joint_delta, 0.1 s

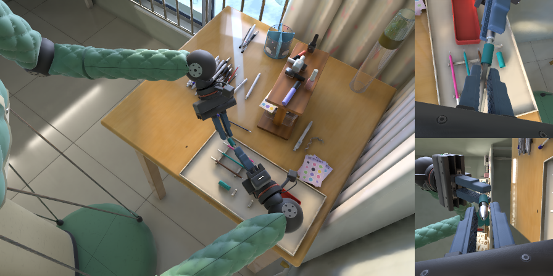R joints 9 10 -18 83 101 -89 164, 623 7 903, -26 97 -2, 24 4 -97, 18. L joints 2 23 -23 111 56 -71 131, 605 77 904, 18 -68 -71, -97 -25 0, 11. Torso joints 933. Base. Camera 417 -333 1682, 15 46 -87, 96 -28 2

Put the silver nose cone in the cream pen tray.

R500500500501500500501482 L500500500500500500500489 B500500500
